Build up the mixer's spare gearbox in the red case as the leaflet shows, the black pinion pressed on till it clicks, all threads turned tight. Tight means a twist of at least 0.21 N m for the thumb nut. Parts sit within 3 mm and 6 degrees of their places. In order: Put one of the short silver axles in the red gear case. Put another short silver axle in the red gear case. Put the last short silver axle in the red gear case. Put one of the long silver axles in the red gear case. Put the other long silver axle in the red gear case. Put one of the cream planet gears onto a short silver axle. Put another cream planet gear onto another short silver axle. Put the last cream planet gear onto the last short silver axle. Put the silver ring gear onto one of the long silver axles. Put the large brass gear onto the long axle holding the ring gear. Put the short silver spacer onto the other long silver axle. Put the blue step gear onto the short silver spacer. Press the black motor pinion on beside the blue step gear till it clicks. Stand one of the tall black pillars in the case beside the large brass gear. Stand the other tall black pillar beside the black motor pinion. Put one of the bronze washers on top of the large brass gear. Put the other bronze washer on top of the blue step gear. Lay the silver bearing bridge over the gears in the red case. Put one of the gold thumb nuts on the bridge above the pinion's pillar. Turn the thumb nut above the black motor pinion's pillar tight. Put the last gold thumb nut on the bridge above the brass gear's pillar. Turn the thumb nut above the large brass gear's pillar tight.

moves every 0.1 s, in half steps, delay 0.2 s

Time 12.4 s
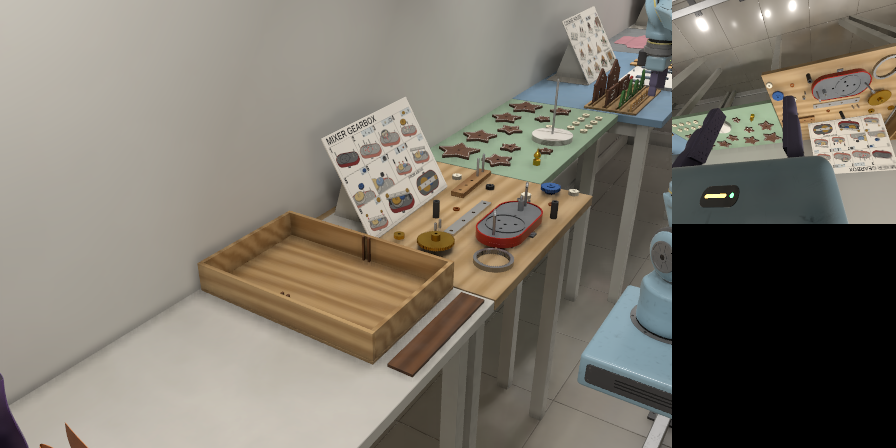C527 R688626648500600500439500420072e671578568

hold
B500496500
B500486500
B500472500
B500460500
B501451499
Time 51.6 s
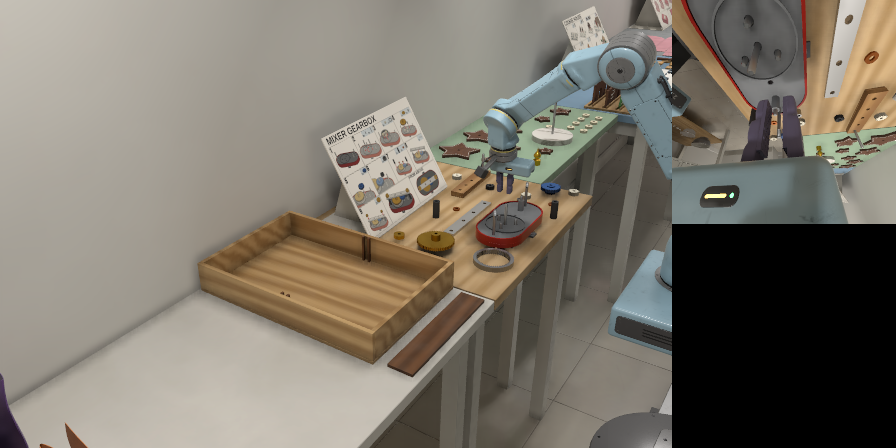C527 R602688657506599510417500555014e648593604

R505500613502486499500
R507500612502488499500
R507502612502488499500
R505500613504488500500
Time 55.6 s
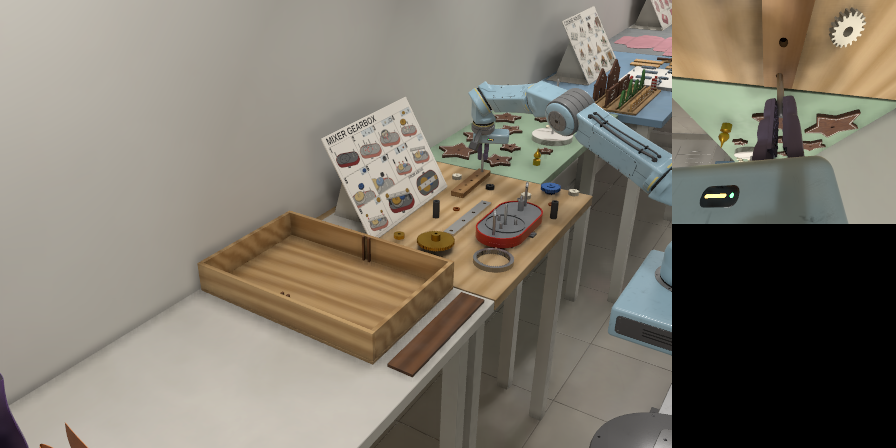C527 R607698739504599516403500525006e645638660

R502464452500508500500
R503478429500510500500
R505486409500510500500
R504494400499512498500
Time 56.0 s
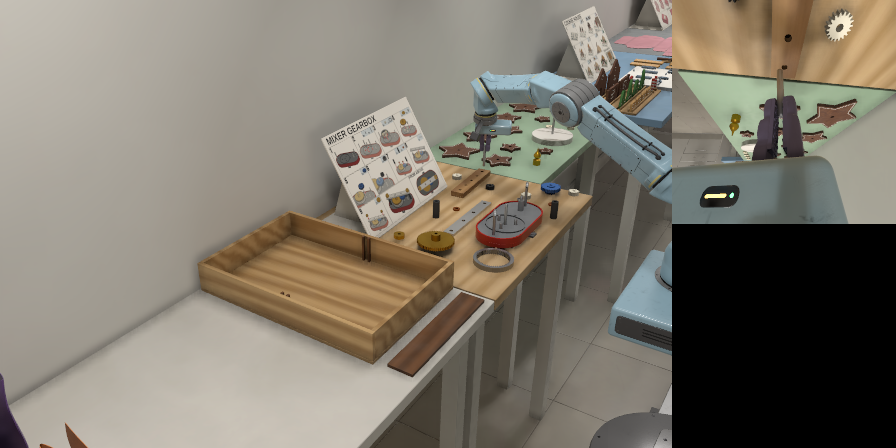C527 R607690732504599517404499530006e644624651

R506498395499514498500
R506500390500514500500
R507500389500514500500
R507498392499514498500
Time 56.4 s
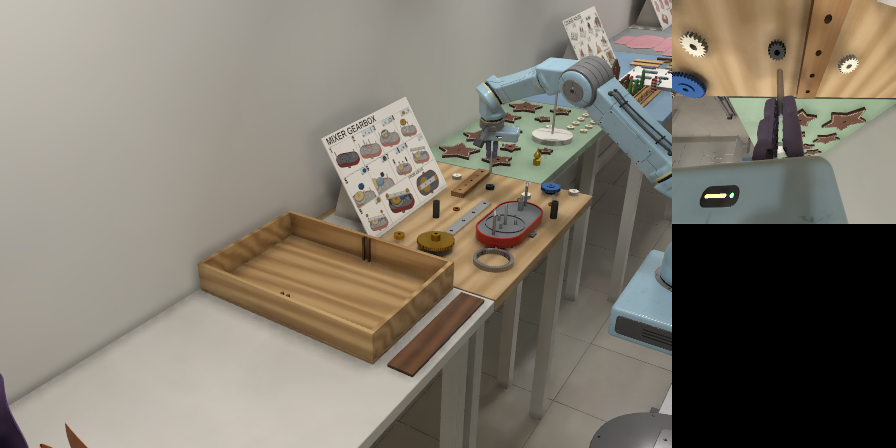C527 R608689710506598516408499538006e644608634

R505500393499514498500
R507500392499514498500
R506500390500514500500
R505500393500514500500e522466439
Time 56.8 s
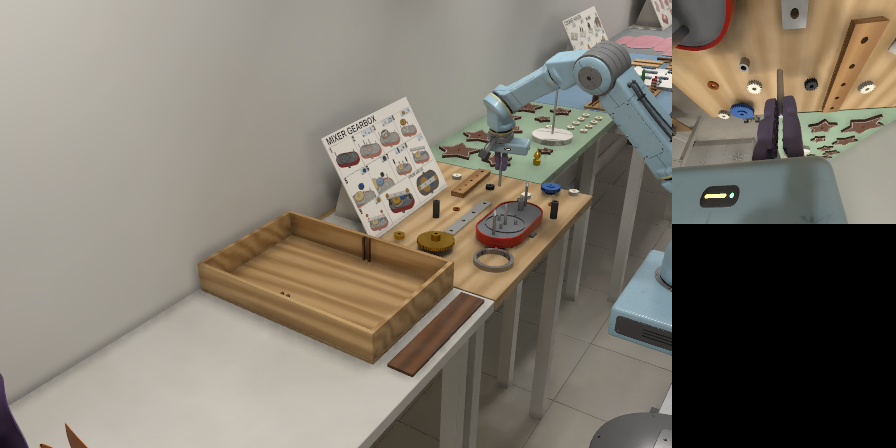C527 R610689686508598516412499548006e646598617

R505500398499514498500e522470443
R505502409499512498500e516476449
R503508429498508501500e509486460
R502514455498506501500e501496478
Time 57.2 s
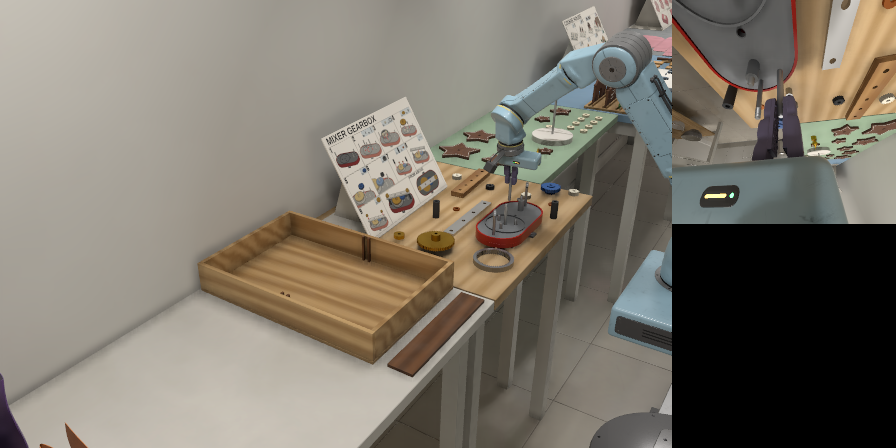C527 R611689663510598515418499557006e651591604

R501512481
R500506496
hold
hold
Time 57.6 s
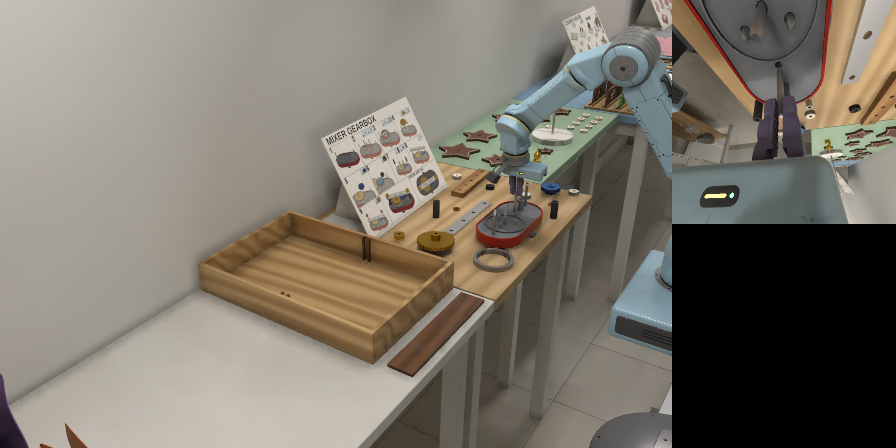C527 R612692654510599514420499560006e651591601

R500500500
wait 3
R500504500
R502508499
R502510499
R500510500
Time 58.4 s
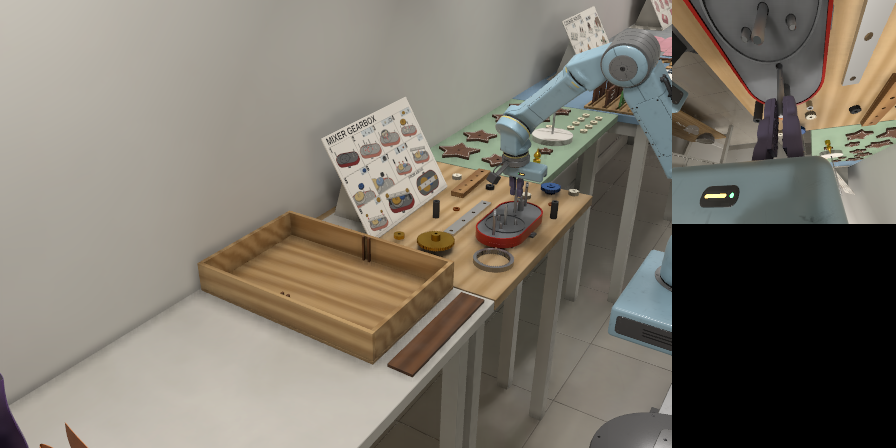C527 R612692654510599514420499560006e651591601

R500510500
R499508498
R499508498
R500510500
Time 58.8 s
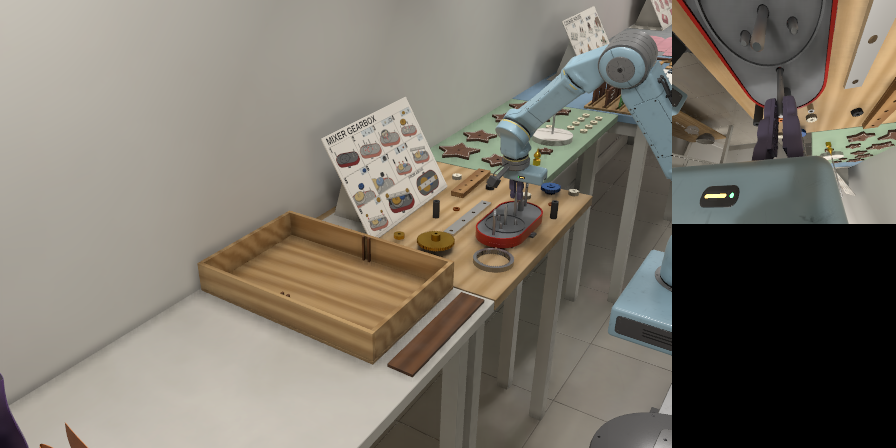C527 R612694654510599514420499560006e650592601

R500510500
R500508500
hold
hold
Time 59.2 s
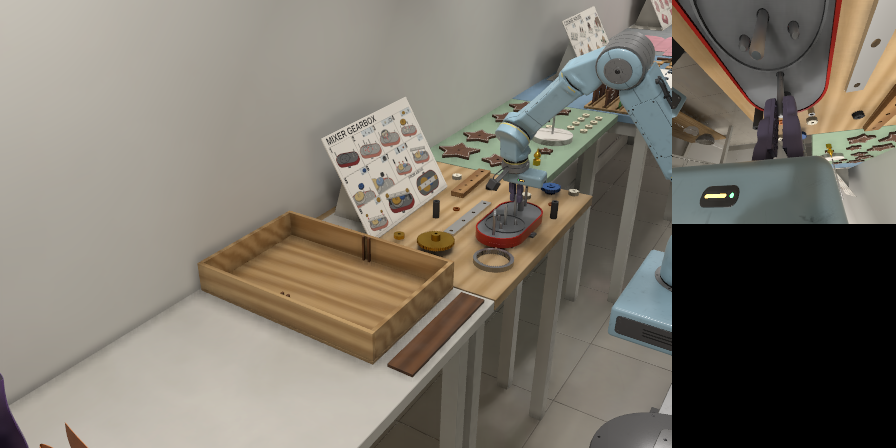C527 R612697654510599514420499560006e648592602

R500500500500500500510
R500500500500500500508
hold
hold
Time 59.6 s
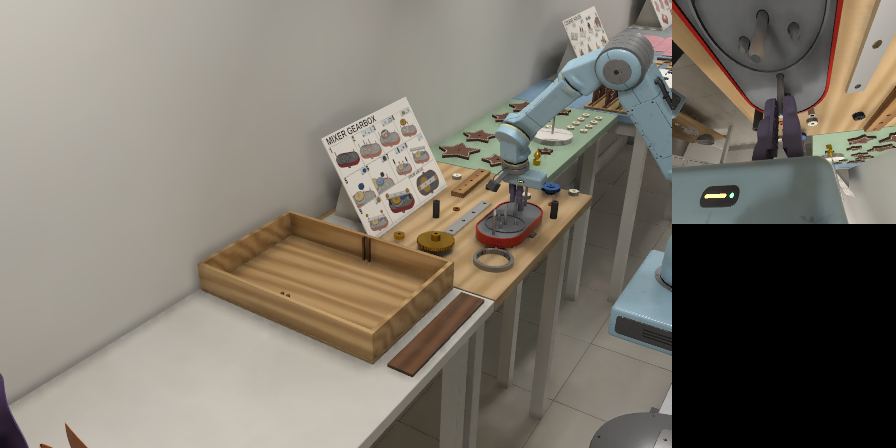C527 R612697654510599514420500560009e648592602

hold
hold
R498500501
R495498503
R497486502
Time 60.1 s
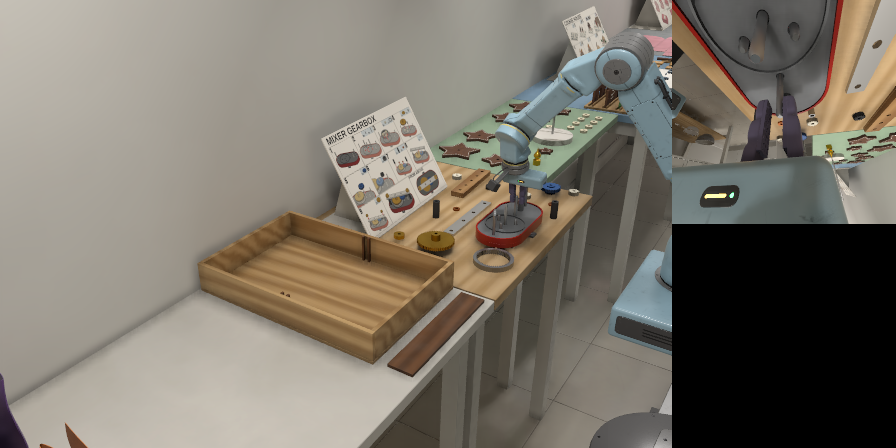C527 R612697654510599514420499560014e648593602

R499472503
R502460503498500501500
R505456513498500501519
R517464541497500502500
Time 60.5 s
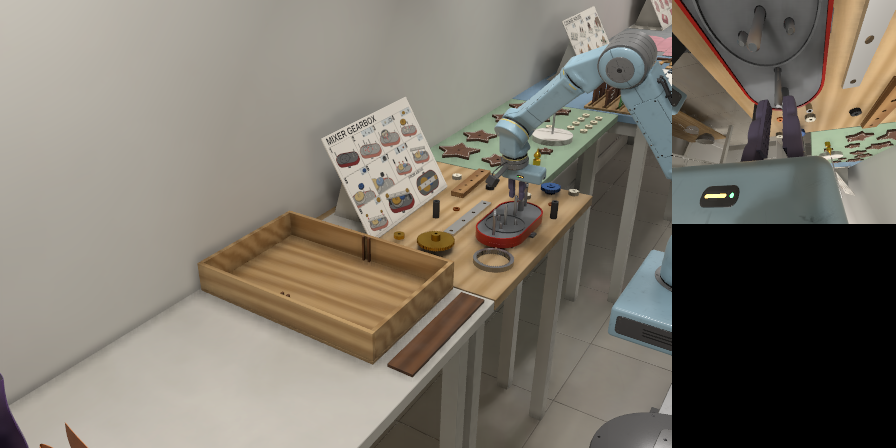C527 R611691655509599513420500560014e651591601

R528476572495500503500
R534492591493502504500
R538500598494500506500
R539506602494500506500
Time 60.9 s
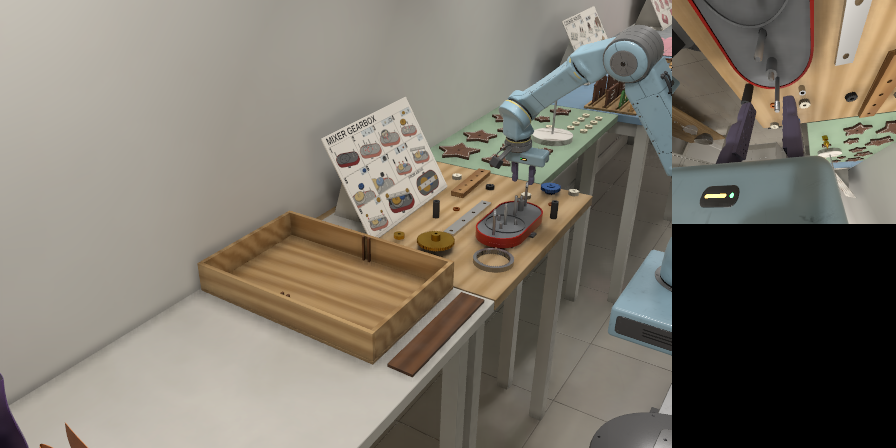C527 R617686669507599510420500560033e654590609

R539516600491500505500
R534538591493500504500
R531560577494500506500
R520576555494500506500
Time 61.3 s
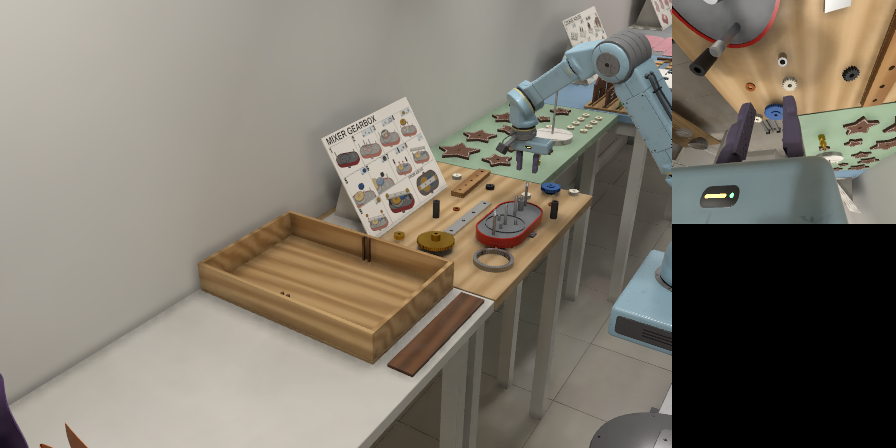C527 R625690690504600504420500560033e654596625

R512580532496500505500
R504564514498500504500
R502542503
R502520499498500501500
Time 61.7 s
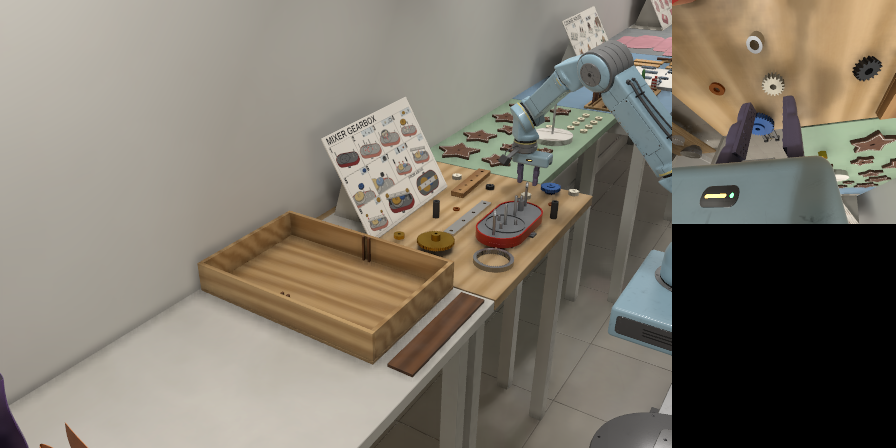C527 R628706699500600500420500560033e652605638

R499506498
hold
hold
hold
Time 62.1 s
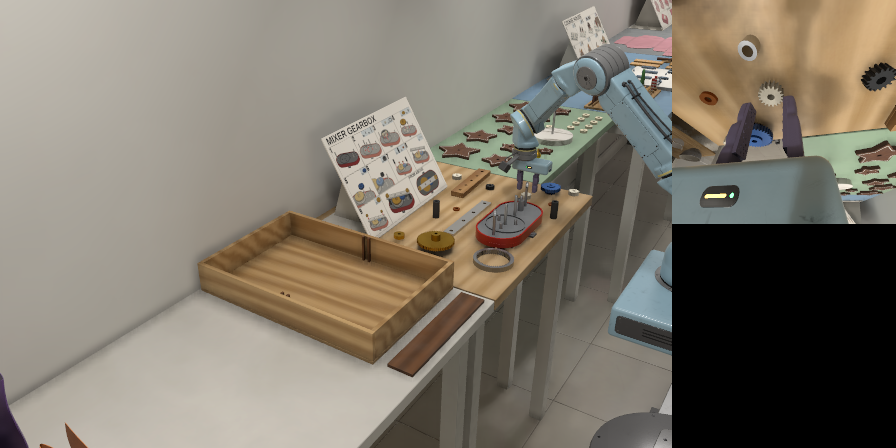C527 R628709699500600499420500560033e651607639

hold
R502510499502500499500
R502522499
R502524499
R502520499
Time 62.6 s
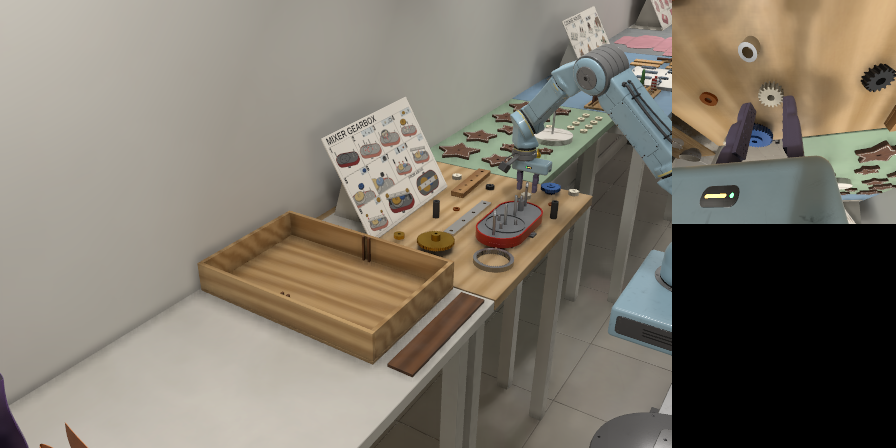C527 R628710699500600500420500560033e651608640

hold
hold
R500500500
R500500500500500500481
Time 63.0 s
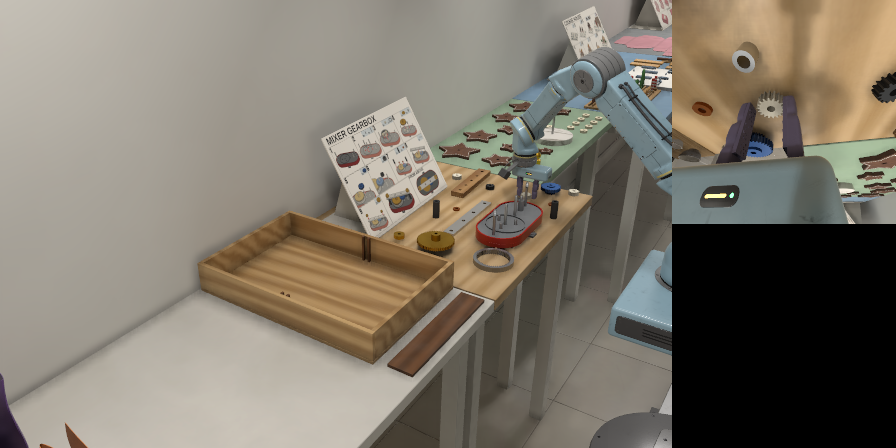C527 R628713698500600500420500560033e650609641

hold
hold
hold
hold
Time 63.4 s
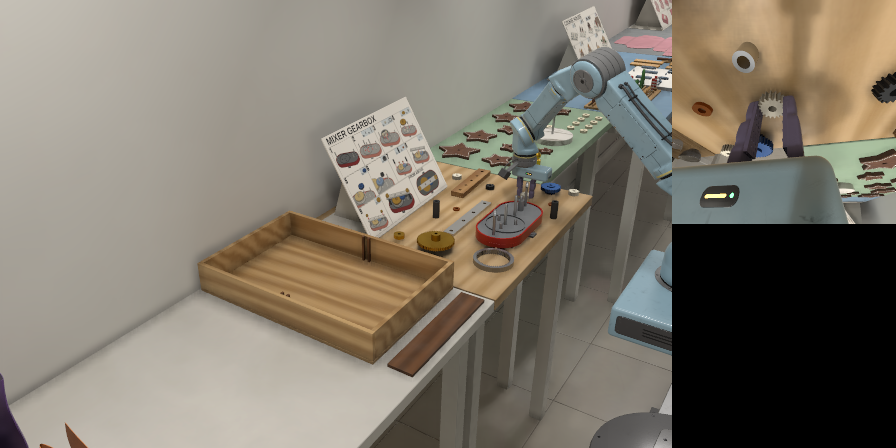C527 R628713698500600500420500560024e650609641

hold
hold
hold
R500484500
R499464498
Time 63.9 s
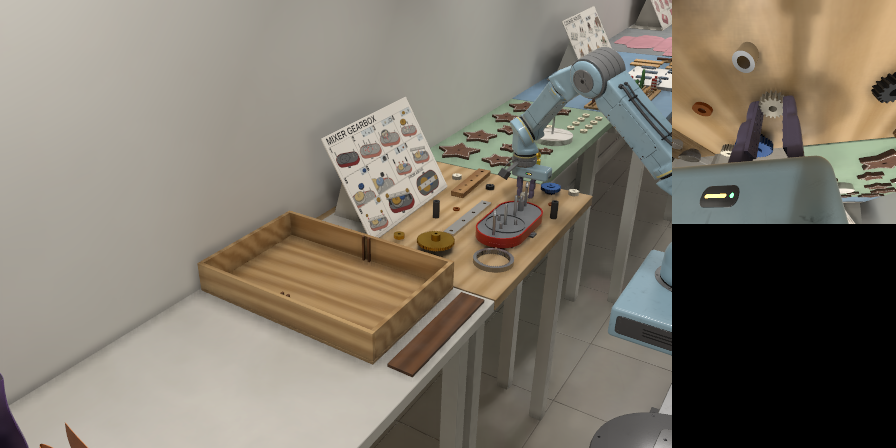C527 R628713698500600500420500560023e650609641

R498438497
R496418493
R492408482
R486408471
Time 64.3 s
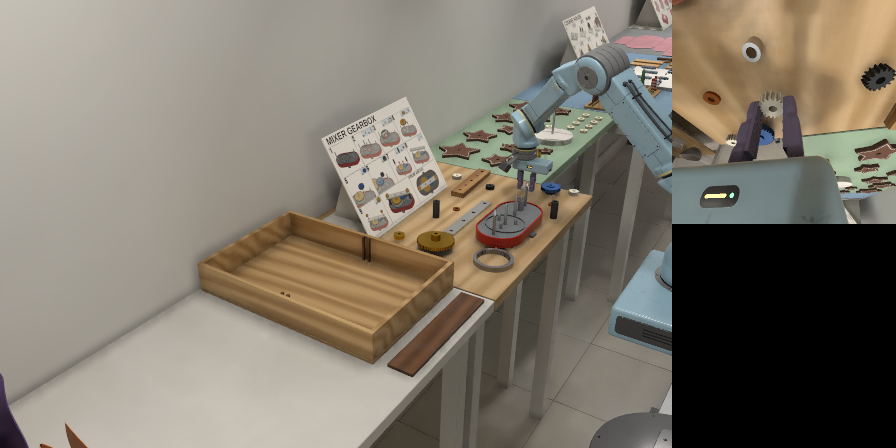C527 R628703698500600500420500560023e653603635

R475418452
R466440434
R458468420
R453490412
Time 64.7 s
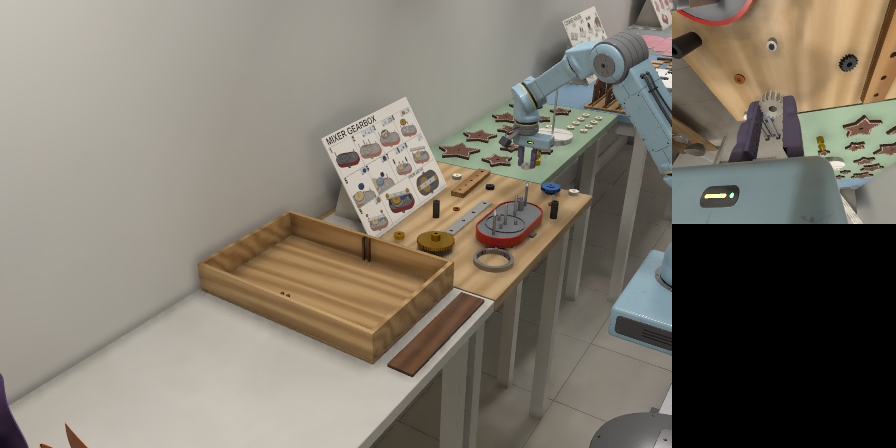C527 R624684689500600500420500560023e657594624

R451500408
R451500408
R451500408
R451500408
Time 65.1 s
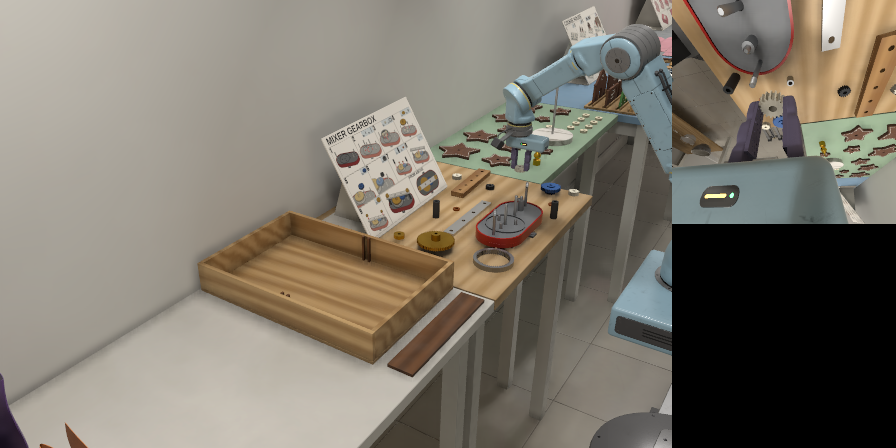C527 R614682670500600500420500560023e656590612

R451500408
R453504412
R461524425
R469546442
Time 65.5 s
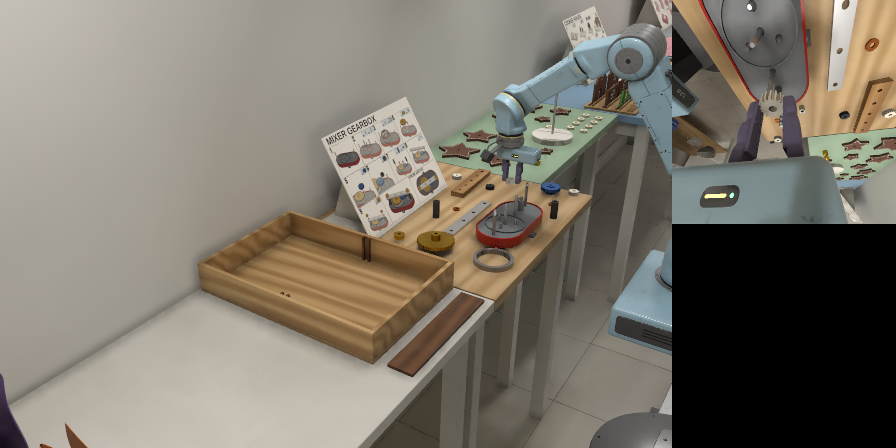C527 R603682649500600500420500560023e655589602

R478566462
R489574481
R499558494
R501538497
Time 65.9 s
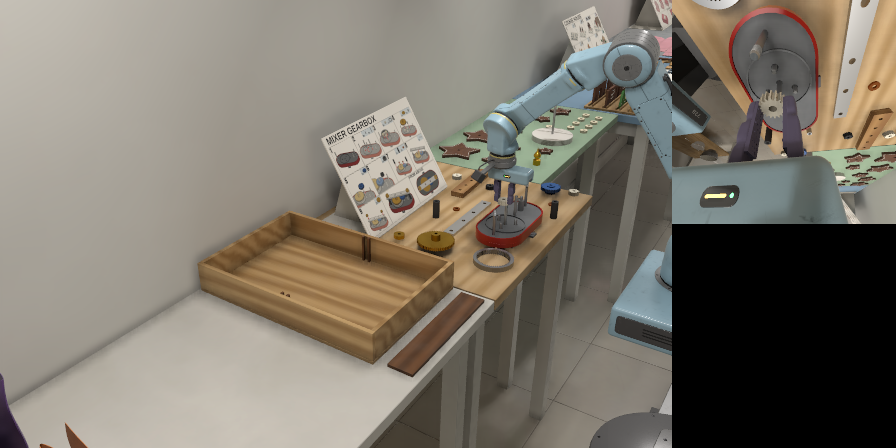C527 R597693638500600500420500560023e648593600

R500518500
hold
hold
hold
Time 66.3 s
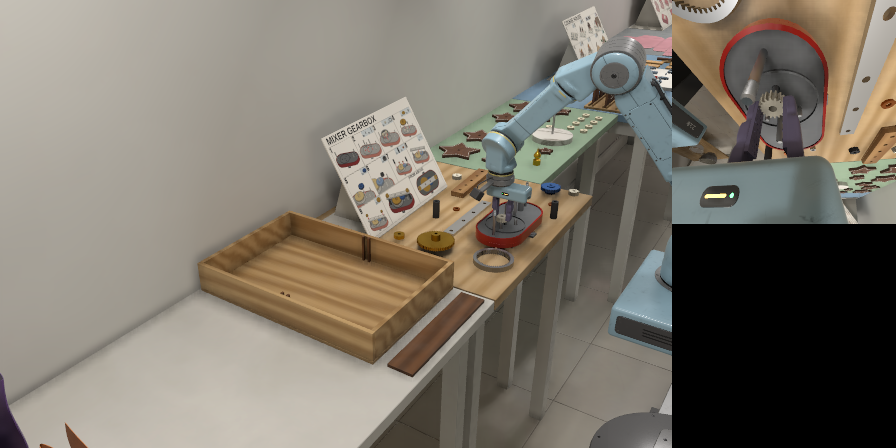C527 R597701638500600500420500560023e645595601

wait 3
R500502500
R500506500
R500510500501500502500
R500510500
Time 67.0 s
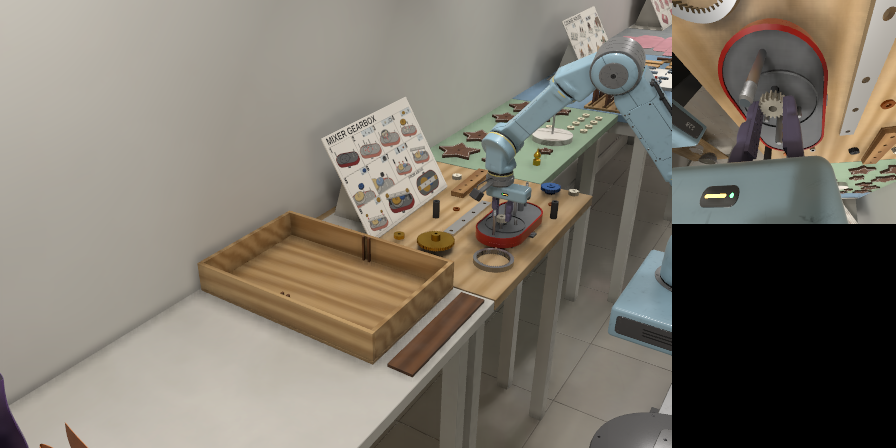C527 R597701638500600500420500560023e645595601

R500510500
R500510500
R498510501
R498510501
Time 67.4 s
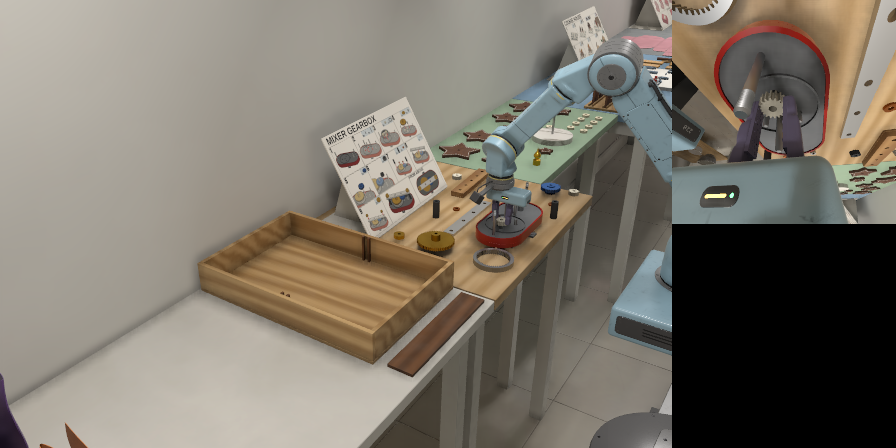C527 R597703638500600500420499560023e644596602

R498510501
R500510500
R500508500
hold
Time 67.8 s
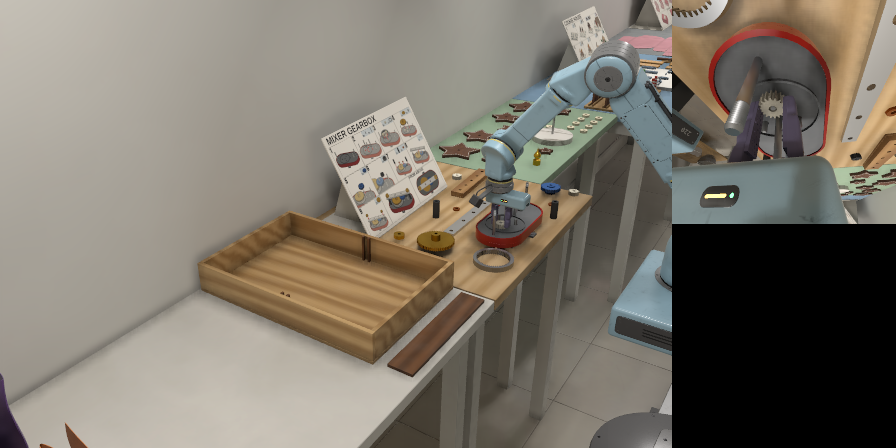C527 R597705638499600501420499560023e642597602

hold
R500500500500500500510
R500500500500500500506
hold
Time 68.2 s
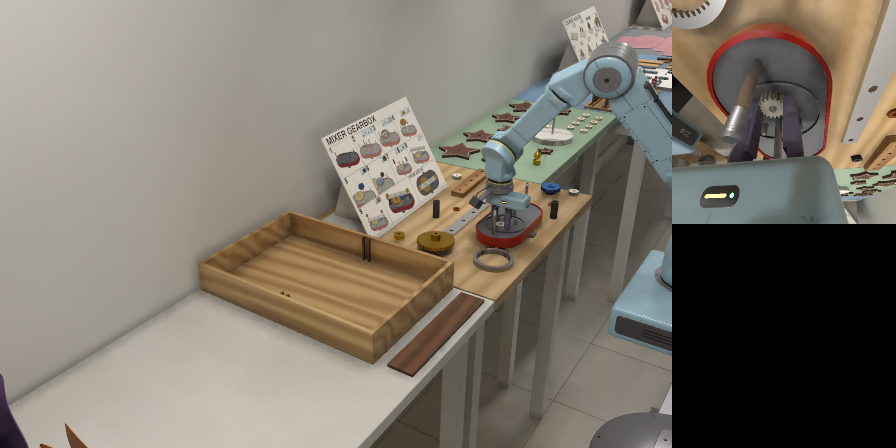C527 R597706638500600500420499560025e642597602

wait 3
R498500501
R497498502
R498484501
R501466502500502500504
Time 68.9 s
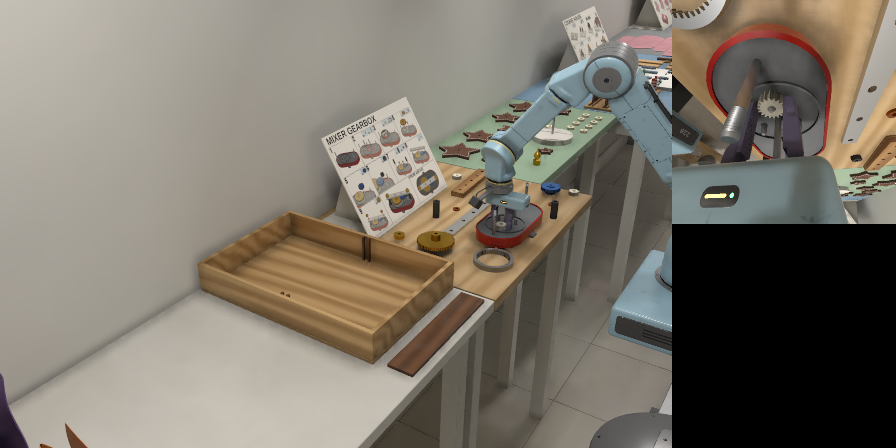C527 R596706638500600500420499560030e642597602

R506442506
R515428514500504500500
R535430533500506500500
R556442553499508498500
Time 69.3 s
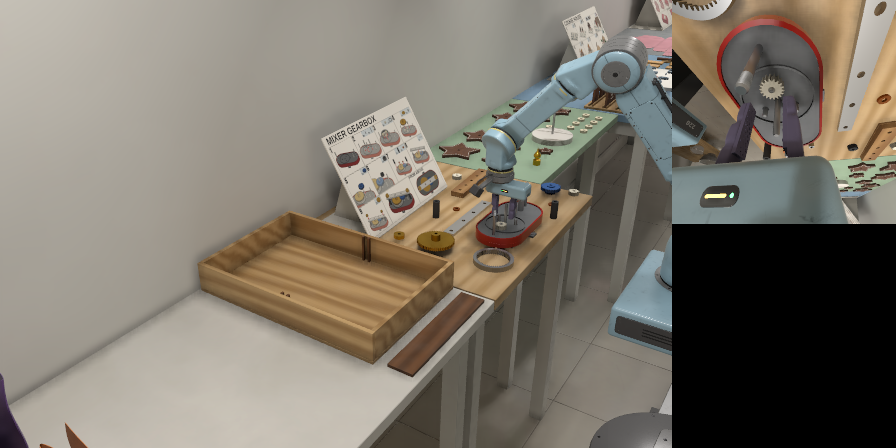C527 R598694640499600500421499562034e648592600

R569466564497508499500
R574484568500506500500
R578496570500506500500
R579498572500508500500
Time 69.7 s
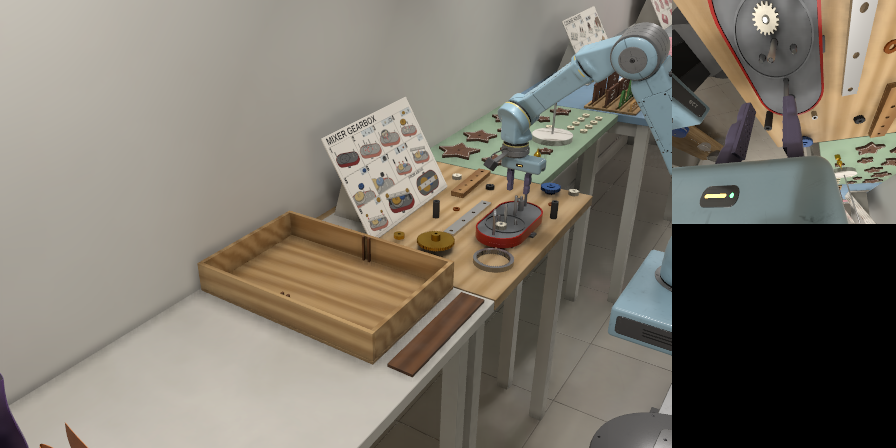C527 R612686653500600500425500566034e658587605

R576500571500508500500
R576500571500506500500
R579502572499506498500
R579502572499508498500
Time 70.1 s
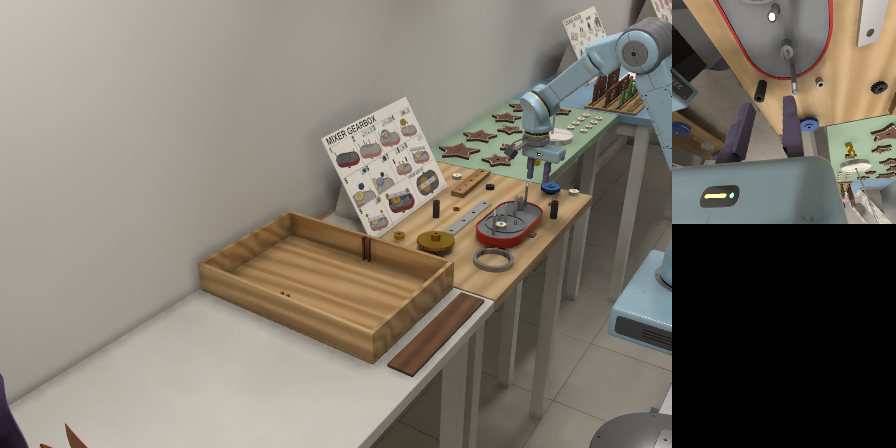C527 R629685669499600500428500570034e664587612

R578500570502508499500
R578502570502506499500
R575512570500506500500
R572524569500508500500
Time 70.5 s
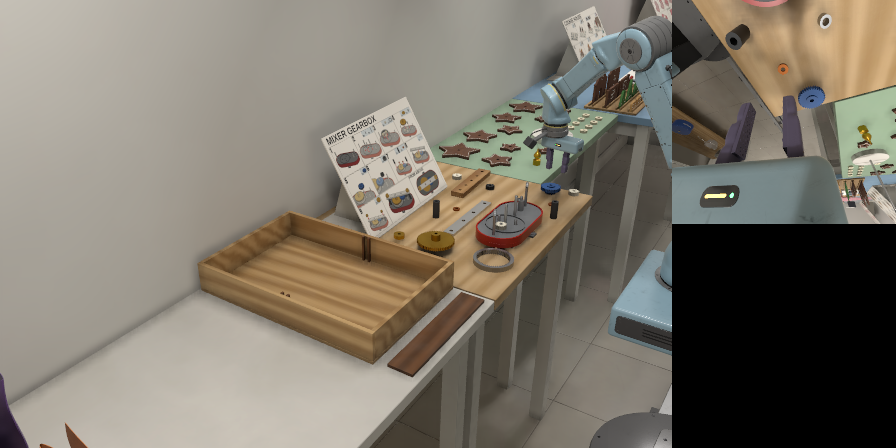C527 R646686685500600500432500573034e667588621

R568542562500508500500
R558562552500506500500
R540576537500506500500
R522574522502506499500
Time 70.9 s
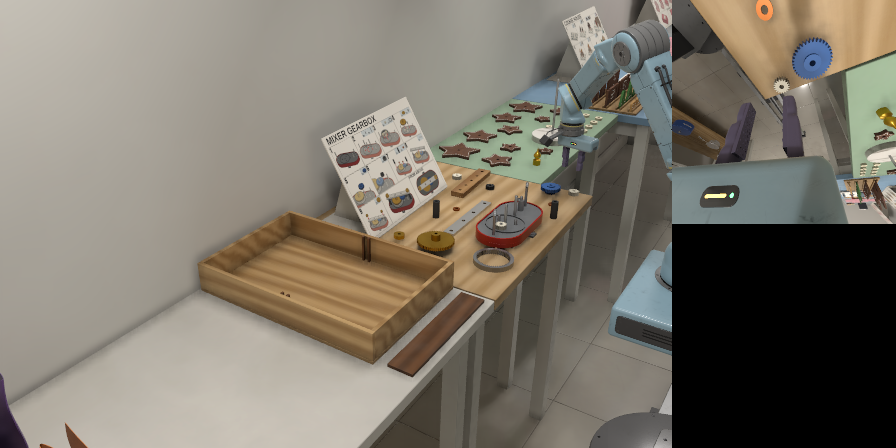C527 R661695698500600499436501577034e668594634

R510558510502504499500
R504540502
R502516499500502500500
R500504500
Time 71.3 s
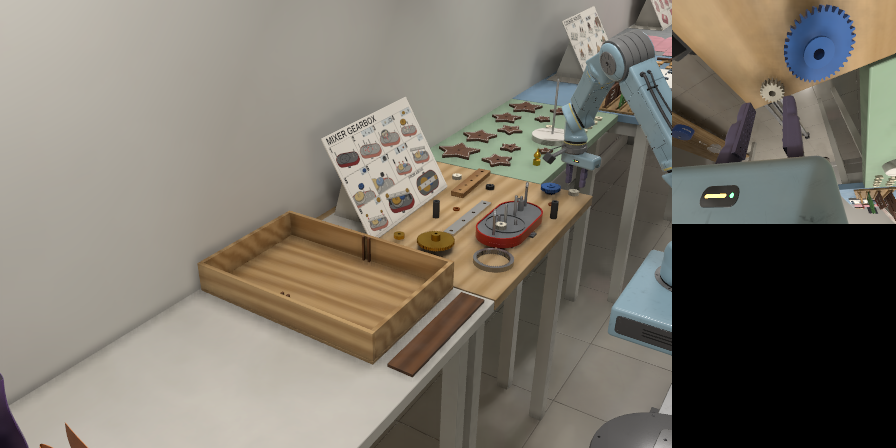C527 R664708701500600499438500579034e666600643

hold
hold
hold
R501510502
R501522502500498500500
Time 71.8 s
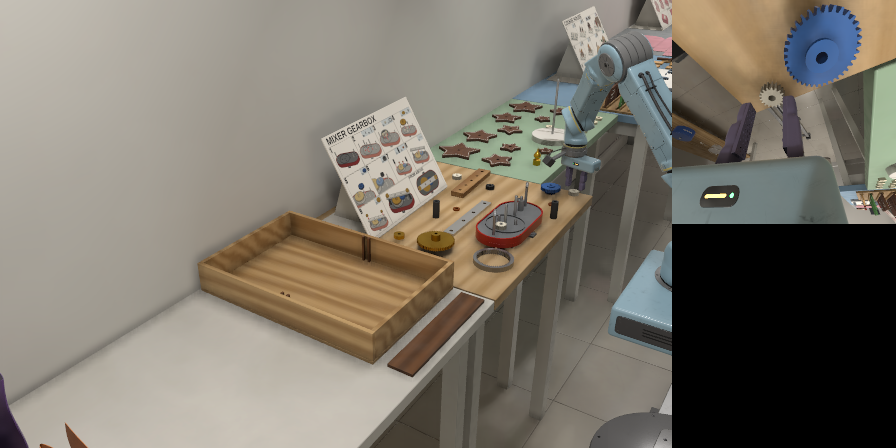C527 R664709701500600499439500579034e666601643

R503526501
R502520499
hold
hold
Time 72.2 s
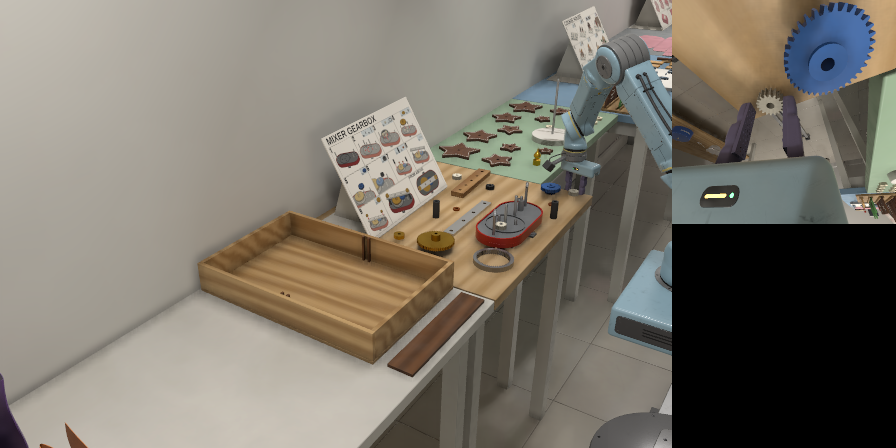C527 R665713702500600499438500579034e665603646

R500500500
R500500500502500499480
hold
hold
hold
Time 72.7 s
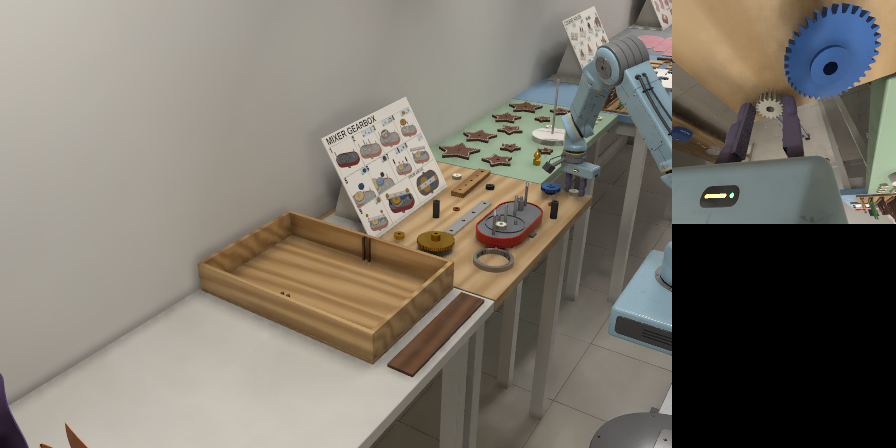C527 R665714702500600500438500579031e665603645

hold
hold
hold
hold
